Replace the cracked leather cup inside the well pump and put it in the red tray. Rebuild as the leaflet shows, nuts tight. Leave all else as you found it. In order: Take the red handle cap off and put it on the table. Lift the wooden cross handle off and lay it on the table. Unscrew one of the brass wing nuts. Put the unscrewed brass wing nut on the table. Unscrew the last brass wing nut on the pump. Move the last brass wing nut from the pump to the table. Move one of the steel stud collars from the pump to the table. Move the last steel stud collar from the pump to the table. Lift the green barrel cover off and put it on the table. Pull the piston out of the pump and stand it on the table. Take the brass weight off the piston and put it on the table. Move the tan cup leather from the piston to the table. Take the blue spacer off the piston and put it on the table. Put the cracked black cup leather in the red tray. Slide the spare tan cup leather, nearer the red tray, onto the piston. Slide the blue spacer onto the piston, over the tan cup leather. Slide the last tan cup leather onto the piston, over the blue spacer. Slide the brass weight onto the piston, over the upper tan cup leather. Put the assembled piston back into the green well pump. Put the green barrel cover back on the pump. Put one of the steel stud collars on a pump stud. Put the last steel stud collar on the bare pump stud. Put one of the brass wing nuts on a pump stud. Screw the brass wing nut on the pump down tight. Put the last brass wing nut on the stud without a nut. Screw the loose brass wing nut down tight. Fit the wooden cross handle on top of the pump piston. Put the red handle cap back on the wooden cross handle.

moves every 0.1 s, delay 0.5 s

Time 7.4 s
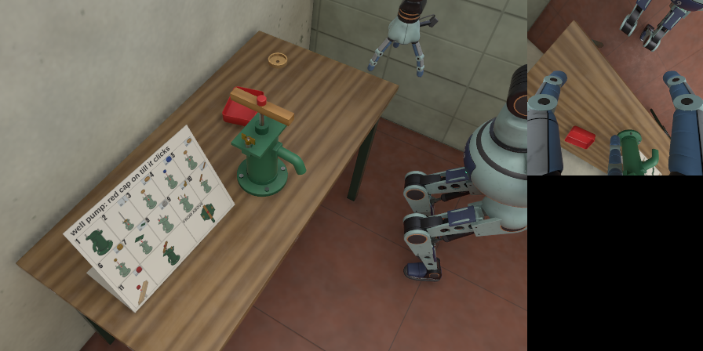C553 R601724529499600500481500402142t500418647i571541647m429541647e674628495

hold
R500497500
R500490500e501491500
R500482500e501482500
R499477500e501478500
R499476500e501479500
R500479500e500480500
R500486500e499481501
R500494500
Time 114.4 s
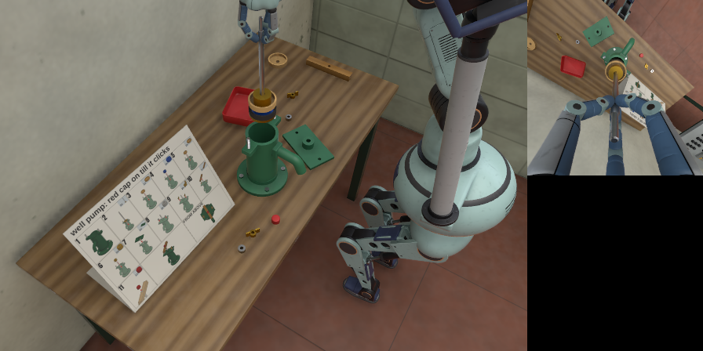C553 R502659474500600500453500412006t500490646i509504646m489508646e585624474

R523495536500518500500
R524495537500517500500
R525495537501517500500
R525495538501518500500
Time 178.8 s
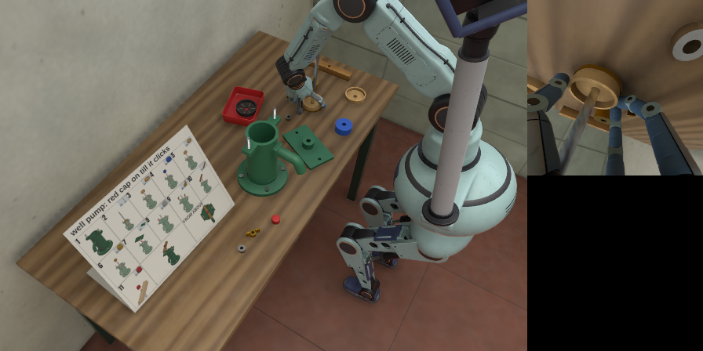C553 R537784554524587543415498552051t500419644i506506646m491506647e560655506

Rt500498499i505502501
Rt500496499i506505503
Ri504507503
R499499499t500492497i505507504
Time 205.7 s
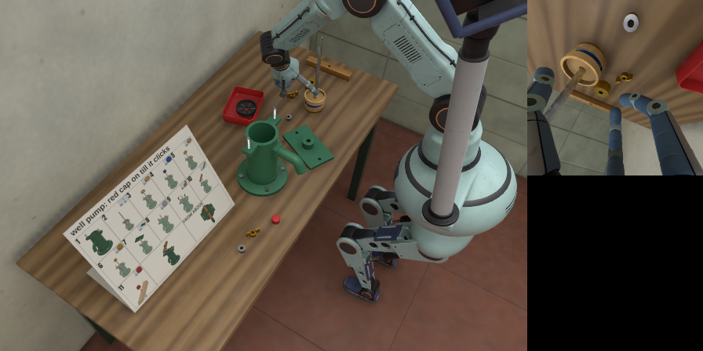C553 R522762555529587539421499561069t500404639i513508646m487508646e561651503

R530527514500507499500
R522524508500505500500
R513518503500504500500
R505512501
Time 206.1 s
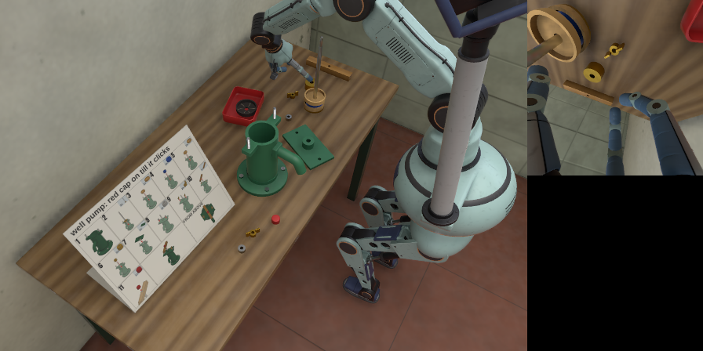C553 R527766574535587535430499572072t500399636i513508646m487508646e561658513

R501506500
hold
hold
hold
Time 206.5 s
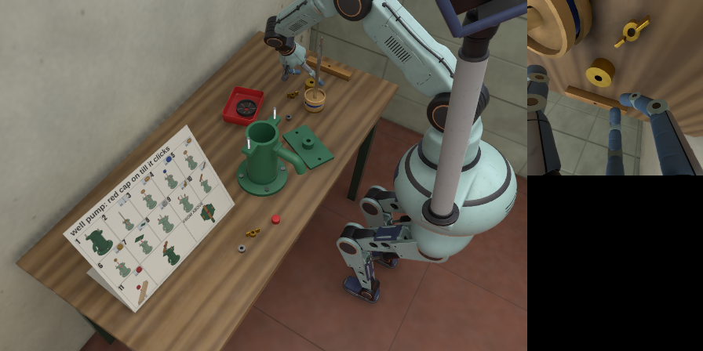C553 R538776578539587531437500578072t500399636i513508646m487508646e562663518

Rt500521510i492495499m508496499
hold
Rt500520508
Rt500516503m503498499
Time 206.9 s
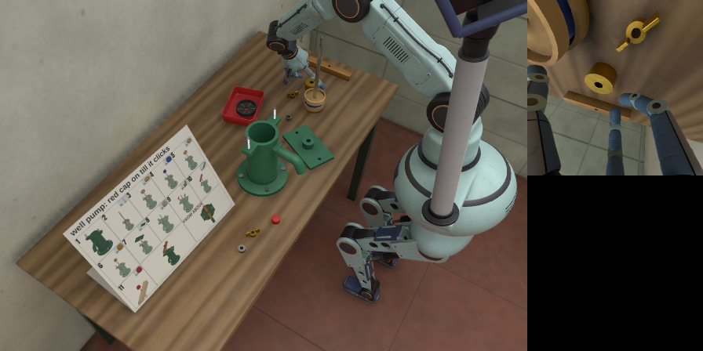C553 R538778578539587531437500578072t500399636i513508646m487508646e562664518

Rt500515501
Rt500514500
Rt500511499
hold
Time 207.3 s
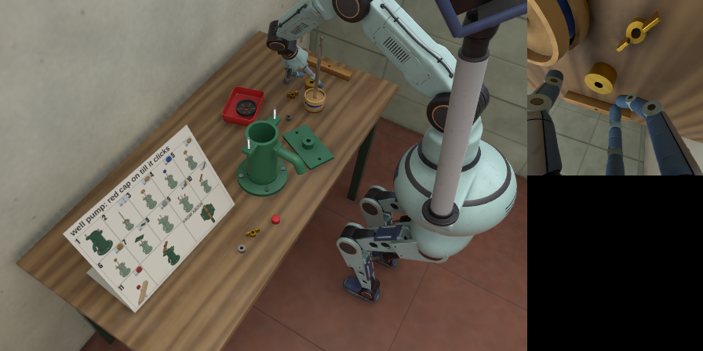C553 R538777578539587531437500578049t500419646i507504646m493504646e562664518

hold
hold
R503507500
R506515499
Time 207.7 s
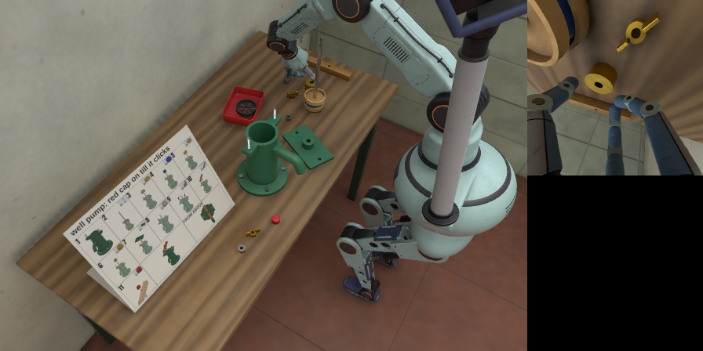C553 R538777578539587531437500578036t500437647i507503646m493504646e562664518

R506516498
R504512497
hold
hold
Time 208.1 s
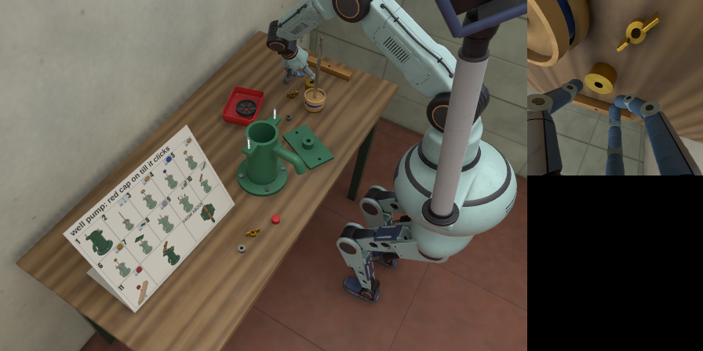C553 R538779578539587531437500578034t500441647i507503646m493504646e562664519

R500500500
hold
Rt500514500
Rt500520500
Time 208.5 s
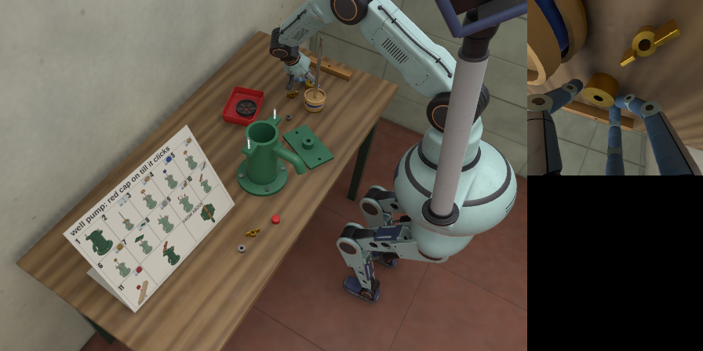C553 R540784577539587531437500578034t500441647i507503646m493504646e561666519

Rt500519500
Rt500521498i498498499m503497499
Rt500523496i497495498m505493497
Rt500523496i496490497m507489495
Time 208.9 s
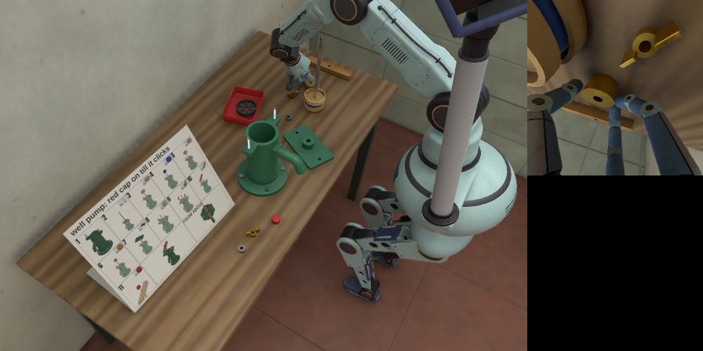C553 R540784577539587531437500578032t500444647i507503646m493504646e561666519

R500501500t500523495i495485494m507485493
Ri493484493m507484493
hold
hold
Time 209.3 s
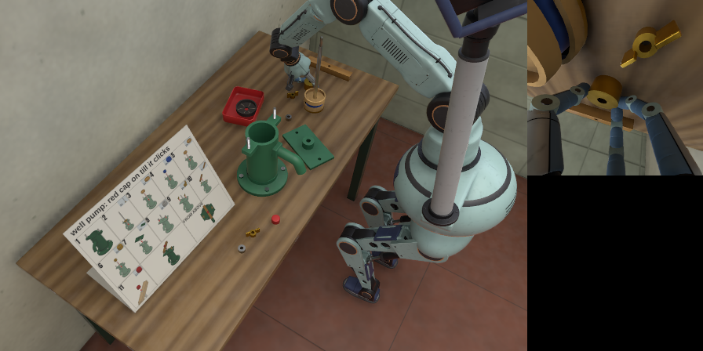C553 R540784577539587531437500578030t500453647i506508647m492509648e561666519

R500490500
R500478500
R500463501500498500500
R500452501500496499500
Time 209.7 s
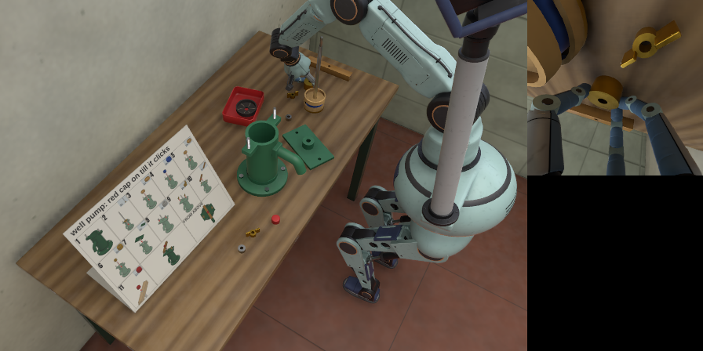C553 R540784577539587531437500578029t500453647i506508647m492508647e561666519

R500448501500495499500
R499447501500495500500
R500448502500495500500
R499447502500495500500
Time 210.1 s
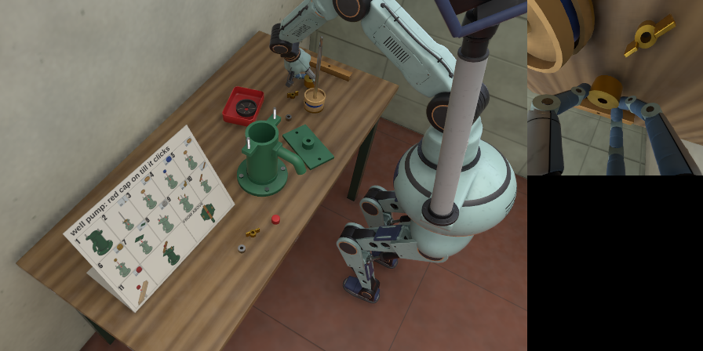C553 R540775578538587532436500577029t500453647i506507647m492508647e563660517

R500448500500495499500
R500448499500495499500
R500449497500495500500
R500448495500495500500
